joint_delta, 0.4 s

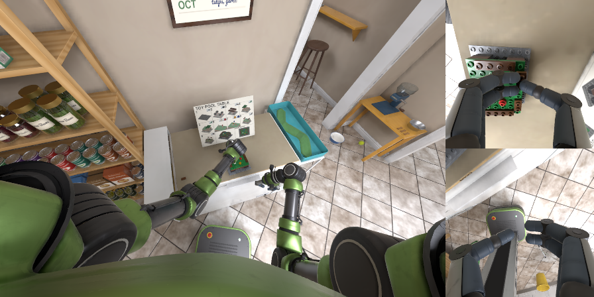R joints 8 -9 109 41 -103 90, 401 -199 118, 0 0 -100, 0 -100 0, 15, tips 0 -17 129, 12 16 131, -12 16 131. L joints -28 20 68 -36 -63 -119, 599 19 81, 3 2 -100, 91 40 4, 0, tips 0 9 129, 12 -8 131, -12 -8 130. Torso joints 804. Base. Camera 103 7 946, 54 7 -84, 13 -99 0

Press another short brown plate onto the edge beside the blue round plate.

R500500500500500500501t500500500i500500500m500500500 L497506478495512514500t500490493i500507496m500505497 B500500500
